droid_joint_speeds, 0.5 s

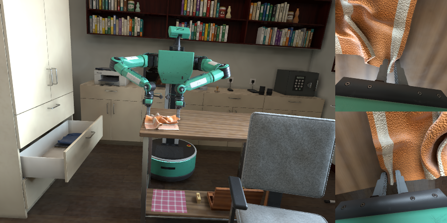R joints 85 36 -108 96 81 -68 -28, 599 -171 453, 5 0 -100, 100 3 5, 21. L joints 86 21 -110 91 82 -67 -15, 594 50 453, 7 0 -100, -100 -4 -7, 16. Torso joints 610. Base. Camera 2170 22 909, -97 -3 -26, -5 100 6

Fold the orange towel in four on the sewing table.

[0.00, -0.01, 0.01, -0.03, -0.01, 0.01, -0.01, 0.94, 0.00, -0.01, 0.01, -0.04, 0.02, -0.01, -0.03, 0.91, 0.000, 0.000, 0.000, 0.000]
